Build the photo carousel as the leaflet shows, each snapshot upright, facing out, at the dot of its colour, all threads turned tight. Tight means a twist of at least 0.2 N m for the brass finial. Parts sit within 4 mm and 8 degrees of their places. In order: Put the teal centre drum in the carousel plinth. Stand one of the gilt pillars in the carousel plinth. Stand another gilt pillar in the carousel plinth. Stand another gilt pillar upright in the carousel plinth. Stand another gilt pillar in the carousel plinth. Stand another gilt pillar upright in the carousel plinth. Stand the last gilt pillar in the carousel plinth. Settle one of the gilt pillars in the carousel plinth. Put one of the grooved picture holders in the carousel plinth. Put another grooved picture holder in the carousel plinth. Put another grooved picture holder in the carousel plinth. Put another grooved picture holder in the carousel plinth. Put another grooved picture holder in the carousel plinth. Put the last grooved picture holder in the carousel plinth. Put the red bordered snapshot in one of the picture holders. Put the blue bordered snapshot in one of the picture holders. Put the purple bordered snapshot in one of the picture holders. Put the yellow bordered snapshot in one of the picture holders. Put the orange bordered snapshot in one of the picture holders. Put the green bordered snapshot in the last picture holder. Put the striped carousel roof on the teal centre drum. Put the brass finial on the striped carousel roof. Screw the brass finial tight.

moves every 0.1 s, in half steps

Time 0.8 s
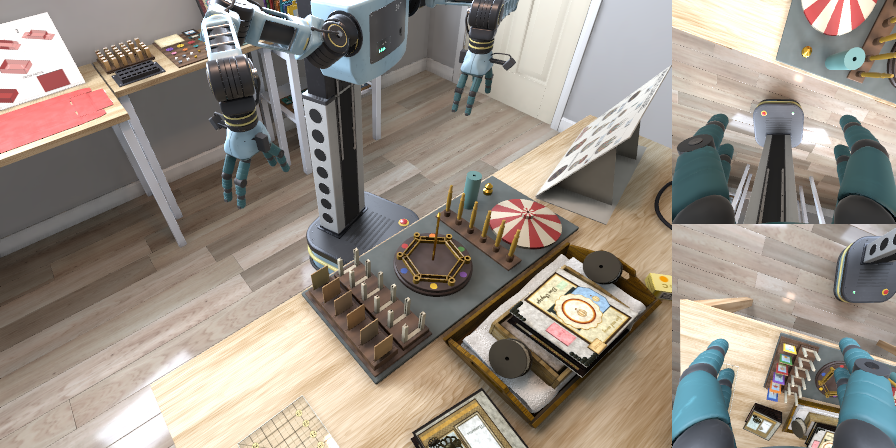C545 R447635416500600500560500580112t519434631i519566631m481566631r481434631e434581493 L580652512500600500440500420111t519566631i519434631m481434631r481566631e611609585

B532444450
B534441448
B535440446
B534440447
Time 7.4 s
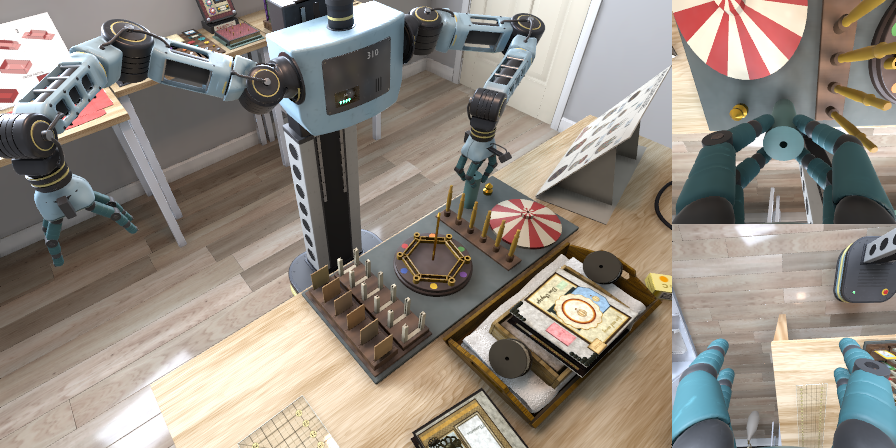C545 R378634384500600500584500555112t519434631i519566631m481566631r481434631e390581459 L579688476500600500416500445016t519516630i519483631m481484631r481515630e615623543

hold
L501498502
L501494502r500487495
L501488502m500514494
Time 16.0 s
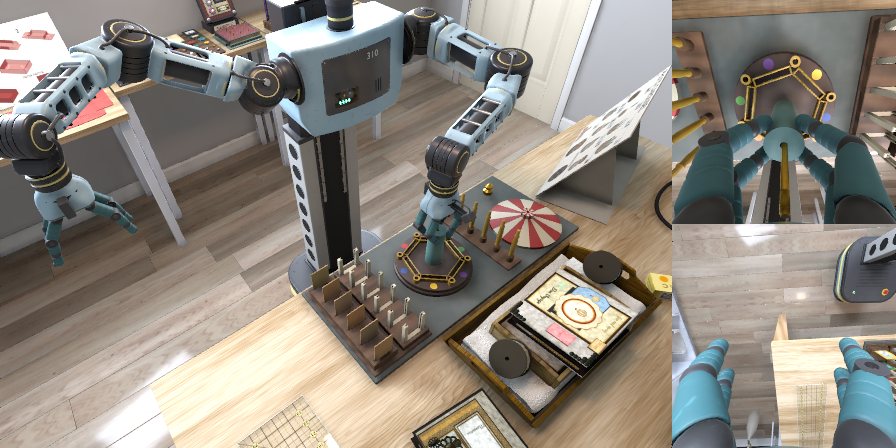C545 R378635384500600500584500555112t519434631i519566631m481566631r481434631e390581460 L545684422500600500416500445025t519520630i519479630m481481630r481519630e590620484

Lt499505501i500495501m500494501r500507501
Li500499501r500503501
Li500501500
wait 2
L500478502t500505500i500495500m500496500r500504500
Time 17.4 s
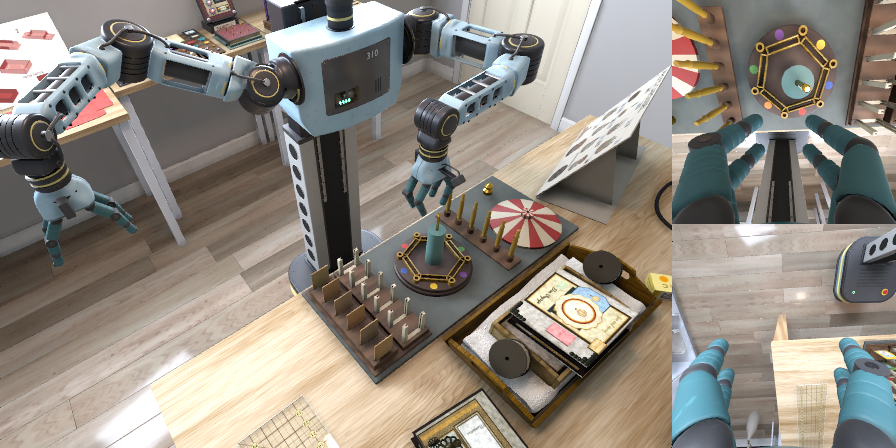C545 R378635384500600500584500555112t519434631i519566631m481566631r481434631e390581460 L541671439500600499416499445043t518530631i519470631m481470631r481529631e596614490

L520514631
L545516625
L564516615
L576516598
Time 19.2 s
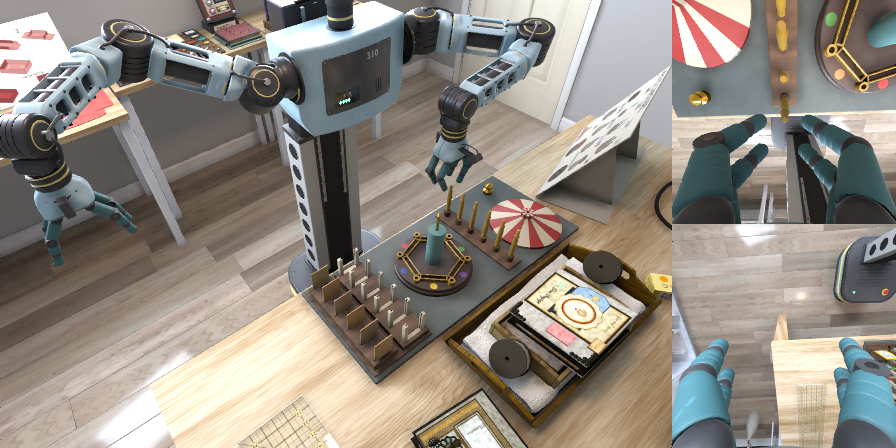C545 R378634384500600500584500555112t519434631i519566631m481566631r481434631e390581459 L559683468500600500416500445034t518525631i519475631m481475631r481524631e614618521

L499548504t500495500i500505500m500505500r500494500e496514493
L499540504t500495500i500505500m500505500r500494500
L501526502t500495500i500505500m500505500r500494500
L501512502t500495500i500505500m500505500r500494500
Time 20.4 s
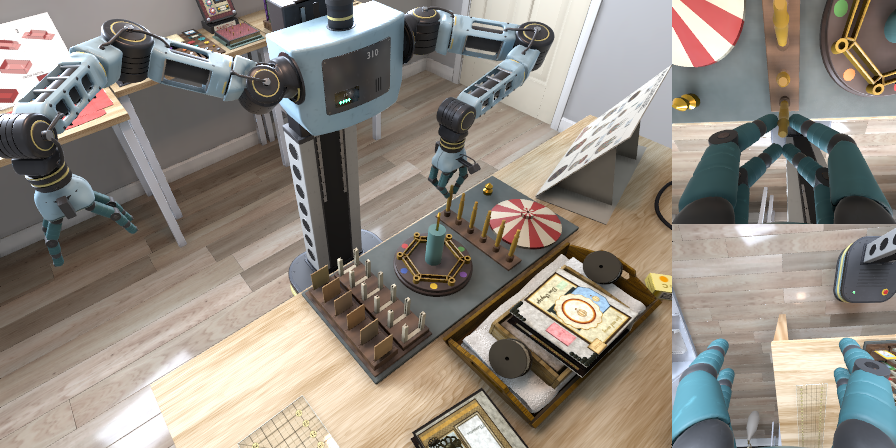C545 R378634384500600500584500555112t519434631i519566631m481566631r481434631e390581459 L559690469500600500416500445010t519513632i519486632m481491631r481505632e614621521

Lt500498499i500502499
Lt500495498i500507498m500505498r500493497
Lt500493497i500511496m500508496r500490495
Lt500494498
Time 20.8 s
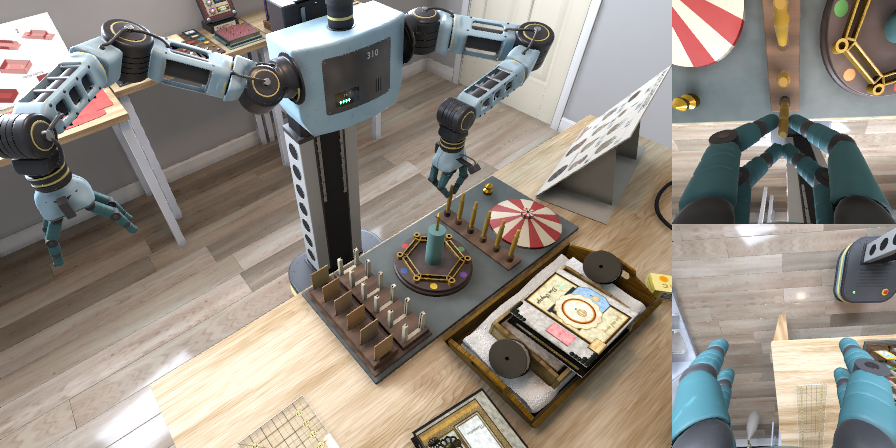C545 R378634384500600500584500555112t519434631i519566631m481566631r481434631e390581459 L559690469500600500416500445007t519511631i519488631m481492631r481504631e614621521

hold
hold
L500494502
L500488502
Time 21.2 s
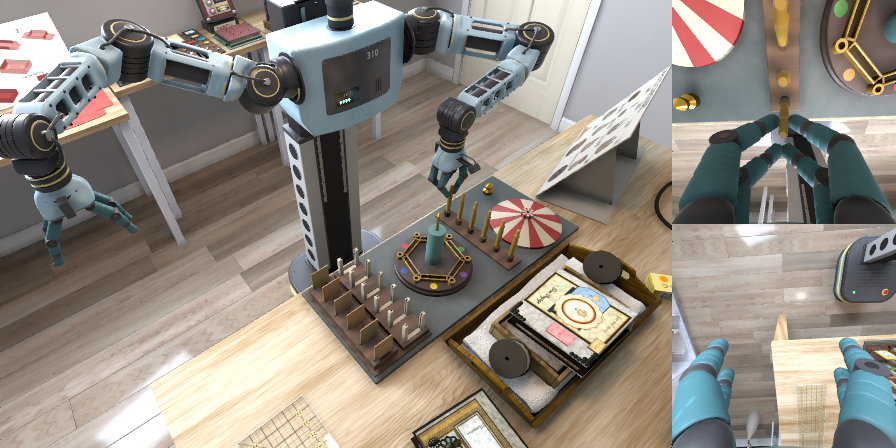C545 R378634384500600500584500555112t519434631i519566631m481566631r481434631e390581459 L559689469500600500416500445007t519511631i519488631m481492631r481504631e614621521

L500484502
L501482502
hold
hold
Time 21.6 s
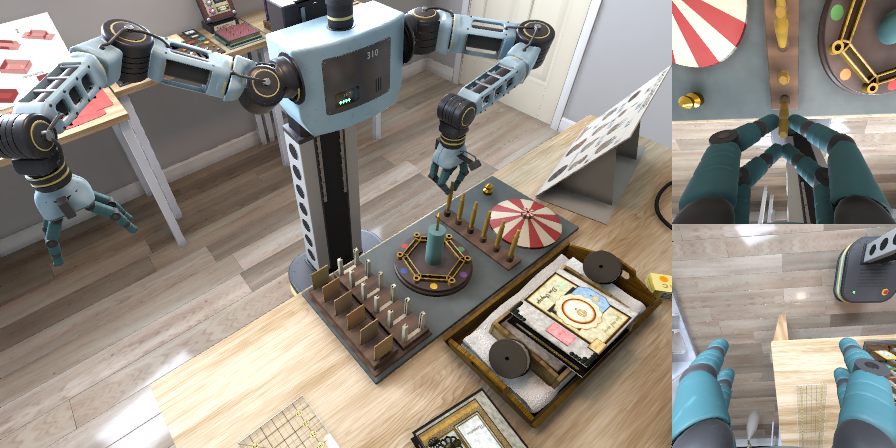C545 R378634384500600500584500555112t519434631i519566631m481566631r481434631e390581459 L559687469500600500416500445007t519511631i519488631m481492631r481504631e614620521

hold
hold
L498482501
L492466498
L476462488
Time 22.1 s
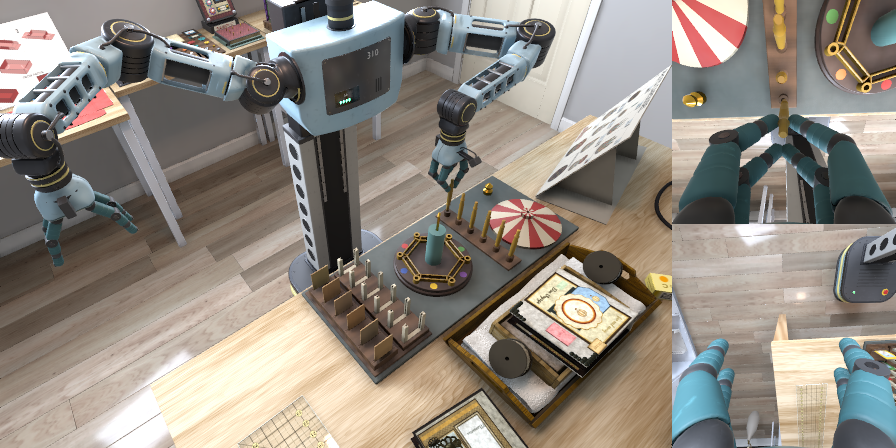C545 R378634384500600500584500555112t519434631i519566631m481566631r481434631e390581459 L559683468500600500416500445007t519511631i519488631m481492631r481504631e614619521

L457470475
L433478454
L417482438
L410484423
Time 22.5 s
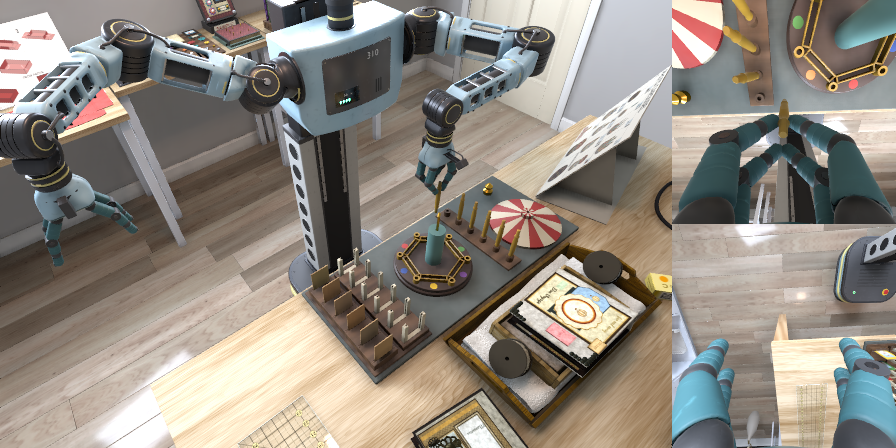C545 R378634384500600500584500555112t519434631i519566631m481566631r481434631e390581459 L547680460500600501416501445007t519511631i519488631m481492631r481504631e609618508

L413486414
L421486404
L432486396
L446486387
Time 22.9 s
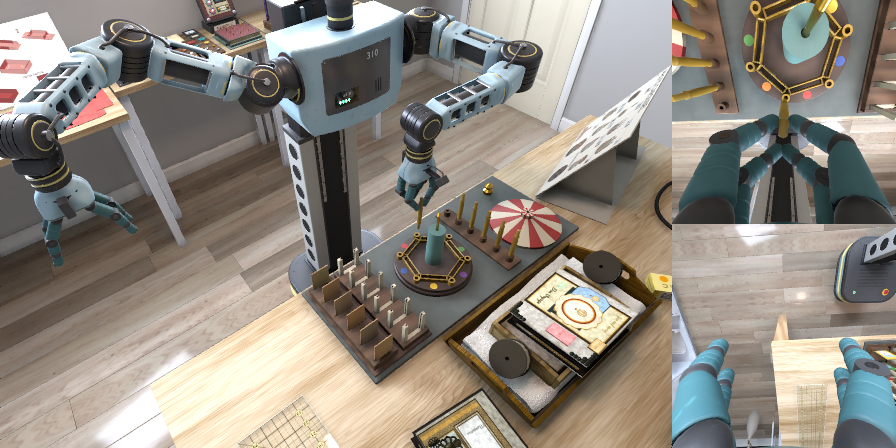C545 R378634384500600500584500555112t519434631i519566631m481566631r481434631e390581460 L534677443500600501416501445007t519511631i519488631m481492631r481504631e597618491

L460484382
L473486380
L484490383
L496506394
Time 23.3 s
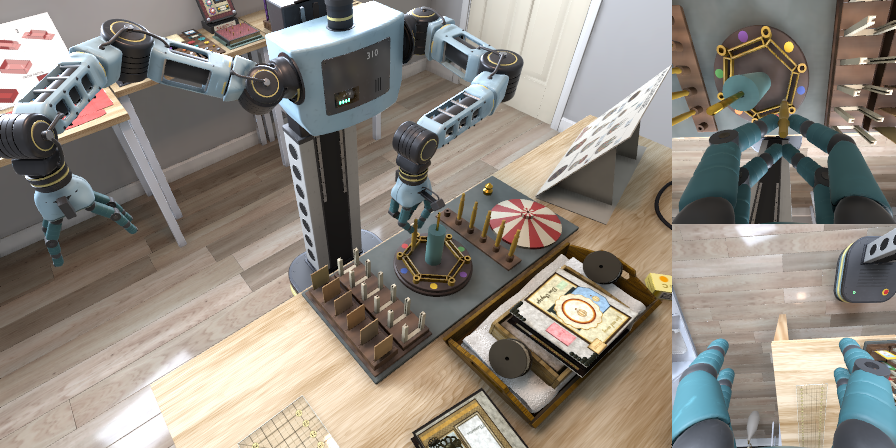C545 R378635384500600500584500555112t519434631i519566631m481566631r481434631e390581460 L529676422500600502416501445007t519511631i519488631m481492631r481504631e583618479

L503524408
L507536434
L506538458
L507526481
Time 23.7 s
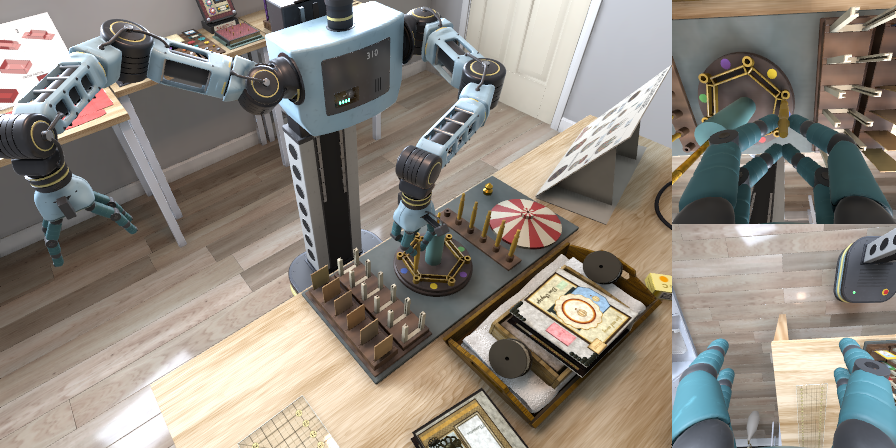C545 R378635384500600500584500555112t519434631i519566631m481566631r481434631e390581460 L529681411500600501416500445007t519511631i519488631m481492631r481504631e572620475

L506514493
hold
hold
hold
hold
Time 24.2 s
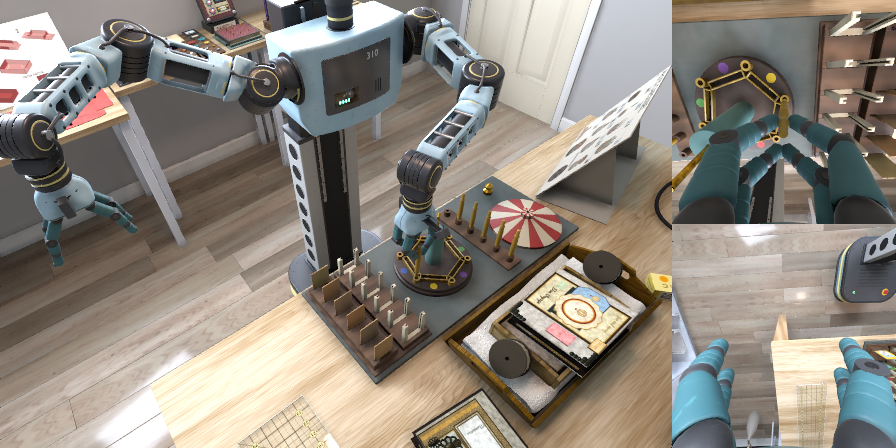C545 R378634384500600500584500555112t519434631i519566631m481566631r481434631e390581460 L530682410500600500416500445007t519511631i519488631m481492631r481504631e572620475

hold
L501500502
L502502500
hold
L500504500
L500504502
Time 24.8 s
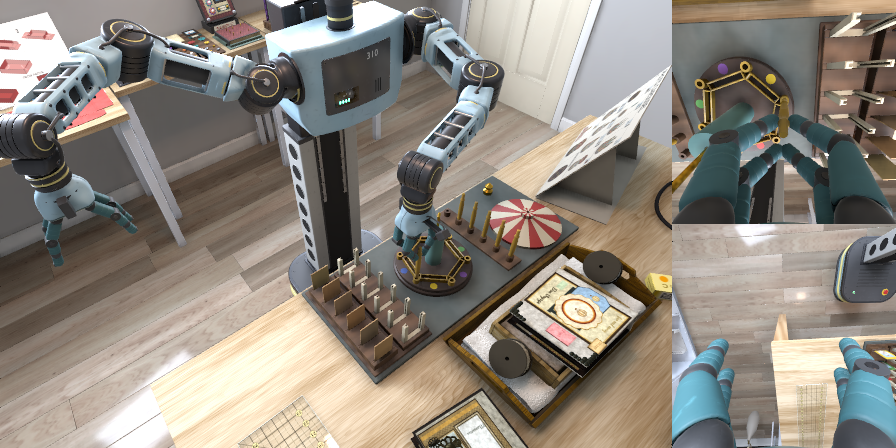C545 R378634384500600500584500555112t519434631i519566631m481566631r481434631e390581460 L530683410500600500416500445007t519511631i519488631m481492631r481504631e572621475

L501504502
L501506504
L501508504
hold
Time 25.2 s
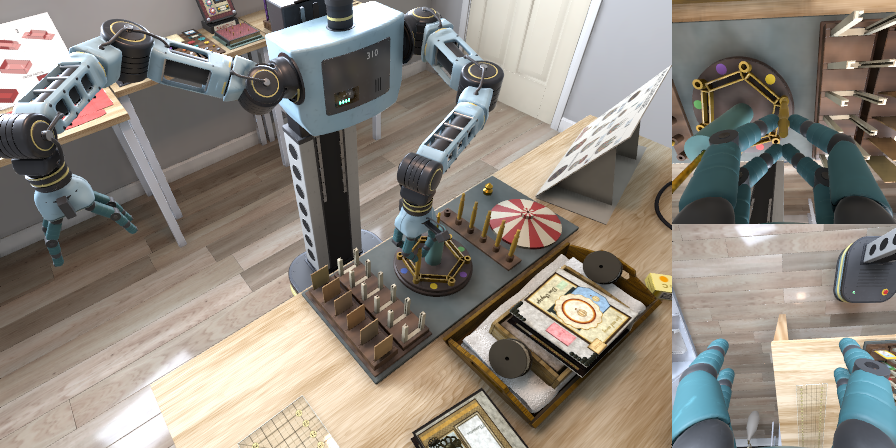C545 R378634384500600500584500555112t519434631i519566631m481566631r481434631e390581460 L530684410500600500416500445007t519511631i519488631m481492631r481504631e571621475

hold
hold
hold
L501504502
L501508502
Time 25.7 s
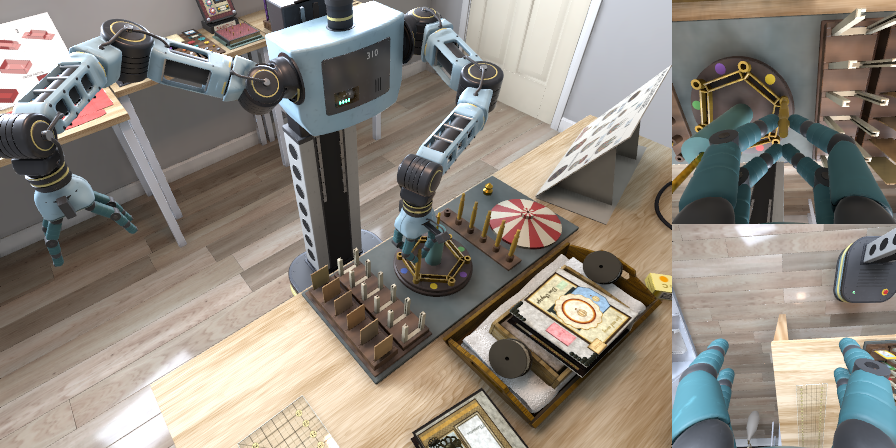C545 R378634384500600500584500555112t519434631i519566631m481566631r481434631e390581460 L530685410500600500416500445007t519511631i519488631m481492631r481504631e571622475

L500512502
L500512502
hold
L500504502
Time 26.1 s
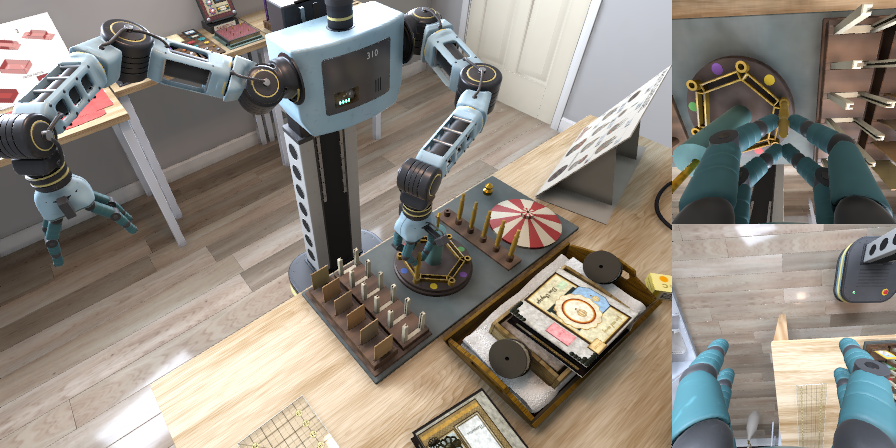C545 R378634384500600500584500555112t519434631i519566631m481566631r481434631e390581460 L530687410500600500416500445007t519511631i519488631m481492631r481504631e571623474

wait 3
Lt500497499i500505498m500504498r500496498
Lt500499500i500499500m500501500r500501500
Lt500502500i500498500m500498500r500502500
Lt500505500i500496500m500496500r500504500
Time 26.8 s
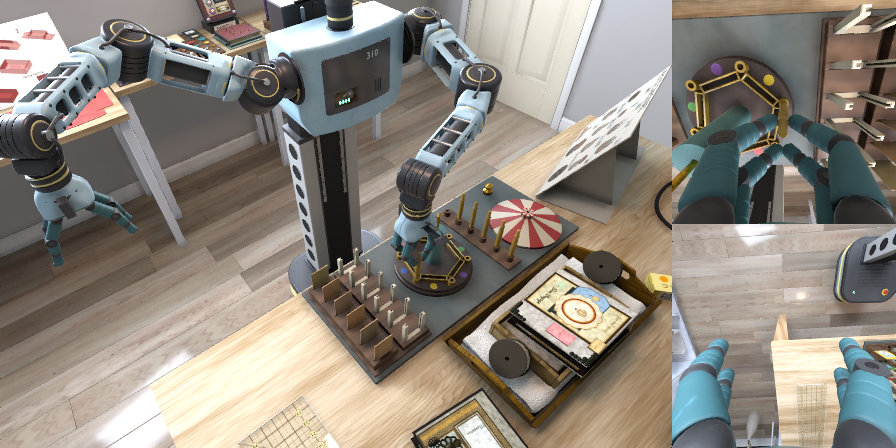C545 R378634384500600500584500555112t519434631i519566631m481566631r481434631e390581460 L530687410500600500416500445010t519512631i519486631m481491631r481506632e571623474

Lt500511500i500490500m500488500r500515500
Lt500512500i500488500m500486500r500517500
Lt500507500i500493500
hold
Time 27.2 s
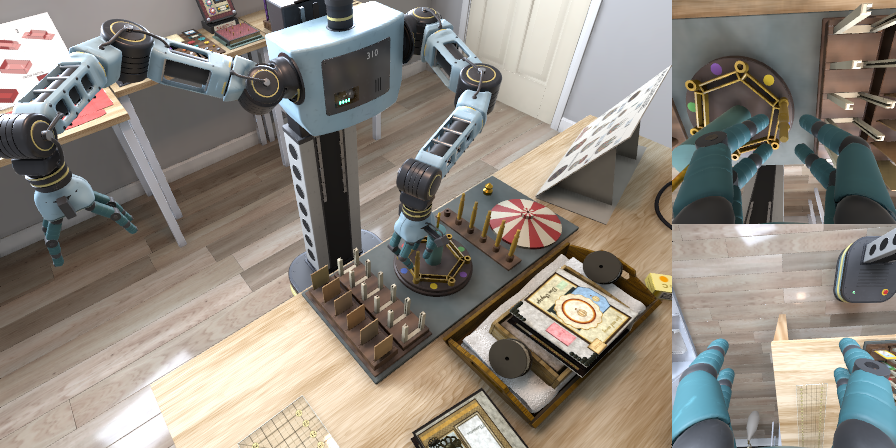C545 R378634384500600500584500555112t519434631i519566631m481566631r481434631e390581460 L530687410500600500416500445031t519524631i519476631m481478631r481521632e571623474

hold
hold
hold
hold
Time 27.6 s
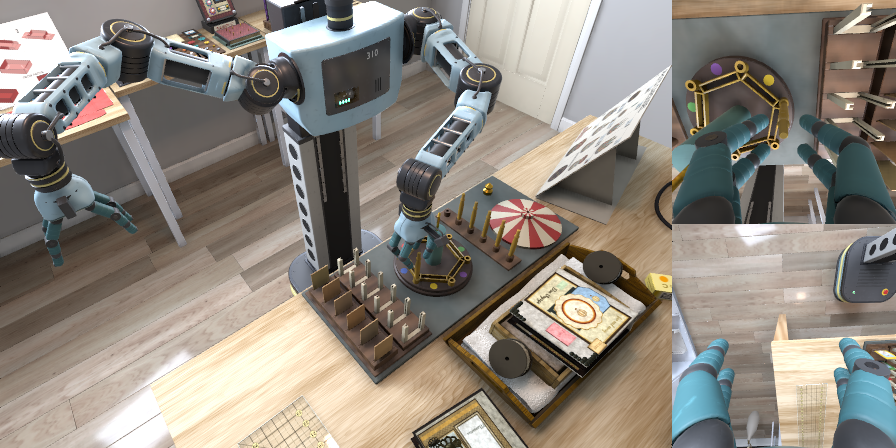C545 R378634384500600500584500555112t519434631i519566631m481566631r481434631e390581460 L530687410500600500416500445031t519523631i519476631m481477631r481523632e571623474

L501476504t500507500i500494500m500493500r500507500
L501450504
L501416504
L502396507t500502500
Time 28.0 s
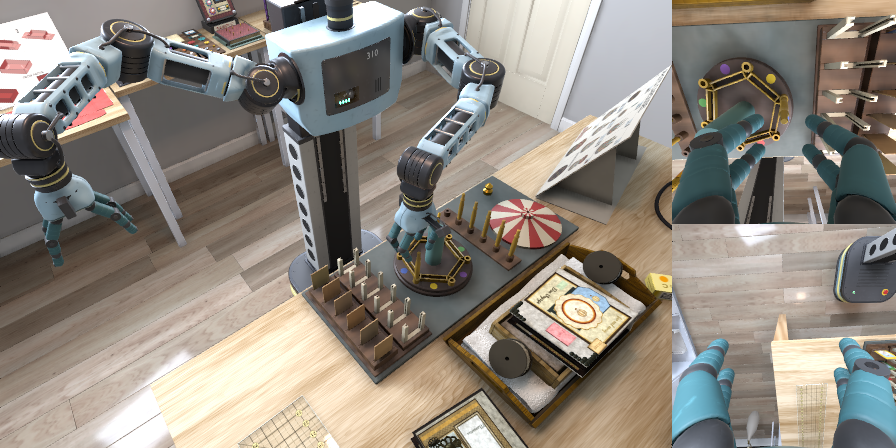C545 R378634384500600500584500555112t519434631i519566631m481566631r481434631e390581460 L530678410500600500416500445043t519530631i519471631m481470631r481529632e572619475

L512390519
L526400537
L544428563
L559456583
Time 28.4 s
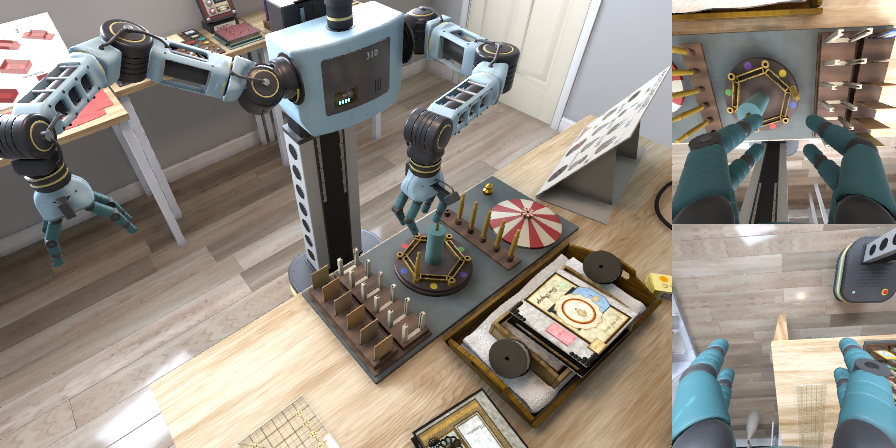C545 R378635384500600500584500555112t519434631i519566631m481566631r481434631e390581460 L534663416500600499416499445043t519530631i519470631m481470631r481530632e579612477

L571486601
L577504610
L579524613
L577536612
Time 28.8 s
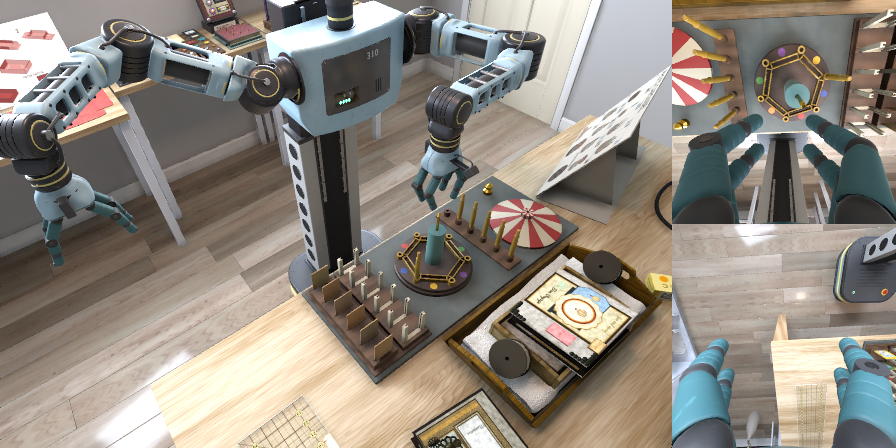C545 R378634384500600500584500555112t519434631i519566631m481566631r481434631e390581460 L547663434500600498416499445043t519530631i519470631m481470631r481530632e596612490

L575550610
L572556607
L571560603
L565560595
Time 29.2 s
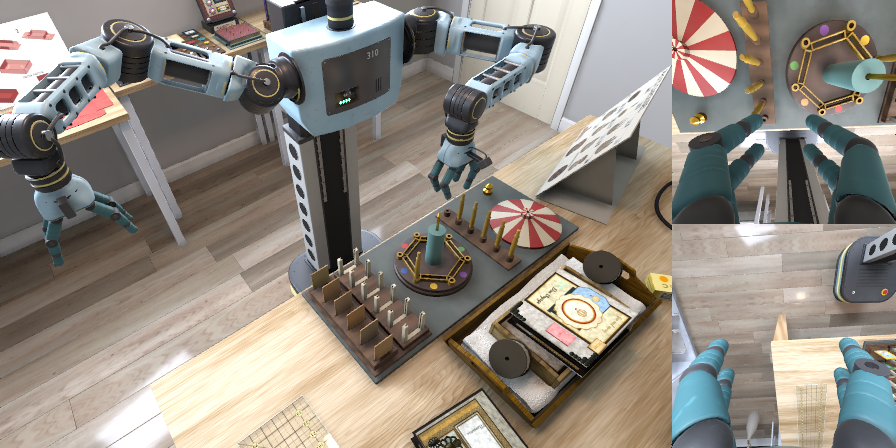C545 R378634384500600500584500555112t519434631i519566631m481566631r481434631e390581460 L559672451500600499416499445043t519530631i519470631m481470631r481530632e609616507

L553552575
L536544554
L519528532
hold
